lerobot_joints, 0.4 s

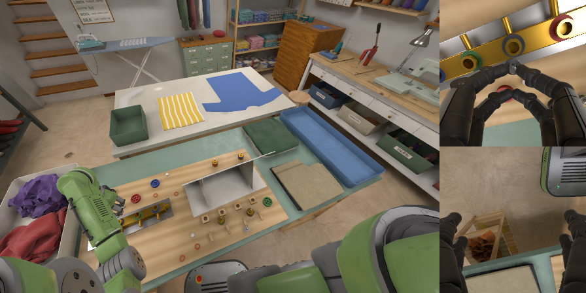R joints 85 -48 83 75 125 142 -50, 107 -496 159, 0 0 -100, 0 100 0, 126, tips 18 -74 147, 18 74 147, -18 74 147, -18 -74 147. L joints 35 -11 45 78 121 147 -7, 398 417 114, 0 0 -100, 6 100 0, 8, tips 18 11 147, 18 -13 147, -18 -6 146, -18 6 146. Torso joints 805. Base. Camera 109 -8 828, 64 -7 -76, -10 -99 0
{"right_j1.pos": 85.1, "right_j2.pos": -47.9, "right_j3.pos": 82.5, "right_j4.pos": 75.2, "right_j5.pos": 124.7, "right_j6.pos": 141.7, "right_j7.pos": -50.4, "right_grip.pos": 100, "right_thumb_x.pos": 18.4, "right_thumb_y.pos": -73.8, "right_thumb_z.pos": 146.7, "right_index_x.pos": 18.4, "right_index_y.pos": 73.7, "right_index_z.pos": 146.7, "right_middle_x.pos": -18.4, "right_middle_y.pos": 73.7, "right_middle_z.pos": 146.7, "right_ring_x.pos": -18.4, "right_ring_y.pos": -73.7, "right_ring_z.pos": 146.7, "left_j1.pos": 34.7, "left_j2.pos": -11.3, "left_j3.pos": 44.8, "left_j4.pos": 78.3, "left_j5.pos": 121.0, "left_j6.pos": 146.7, "left_j7.pos": -7.1, "left_grip.pos": 6, "left_thumb_x.pos": 18.4, "left_thumb_y.pos": 10.6, "left_thumb_z.pos": 147.0, "left_index_x.pos": 18.4, "left_index_y.pos": -13.2, "left_index_z.pos": 147.3, "left_middle_x.pos": -18.4, "left_middle_y.pos": -6.1, "left_middle_z.pos": 145.8, "left_ring_x.pos": -18.4, "left_ring_y.pos": 6.2, "left_ring_z.pos": 145.8, "t1.pos": 805.2, "forward.pos": 0.0, "left.pos": 0.0, "turn_left.pos": 0.0}

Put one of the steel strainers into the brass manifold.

{"right_j1.pos": 85.1, "right_j2.pos": -48.0, "right_j3.pos": 82.5, "right_j4.pos": 75.2, "right_j5.pos": 124.7, "right_j6.pos": 141.8, "right_j7.pos": -50.3, "right_grip.pos": 100, "right_thumb_x.pos": 18.4, "right_thumb_y.pos": -73.8, "right_thumb_z.pos": 146.7, "right_index_x.pos": 18.4, "right_index_y.pos": 73.6, "right_index_z.pos": 146.7, "right_middle_x.pos": -18.4, "right_middle_y.pos": 73.6, "right_middle_z.pos": 146.7, "right_ring_x.pos": -18.4, "right_ring_y.pos": -73.6, "right_ring_z.pos": 146.7, "left_j1.pos": 36.3, "left_j2.pos": -13.8, "left_j3.pos": 44.6, "left_j4.pos": 80.5, "left_j5.pos": 121.8, "left_j6.pos": 145.7, "left_j7.pos": -8.0, "left_grip.pos": 0, "left_thumb_x.pos": 18.4, "left_thumb_y.pos": 5.1, "left_thumb_z.pos": 145.0, "left_index_x.pos": 18.4, "left_index_y.pos": -3.4, "left_index_z.pos": 143.8, "left_middle_x.pos": -18.4, "left_middle_y.pos": -1.2, "left_middle_z.pos": 143.9, "left_ring_x.pos": -18.4, "left_ring_y.pos": 1.3, "left_ring_z.pos": 143.9, "t1.pos": 805.1, "forward.pos": 0.1, "left.pos": 0.2, "turn_left.pos": 0.0}
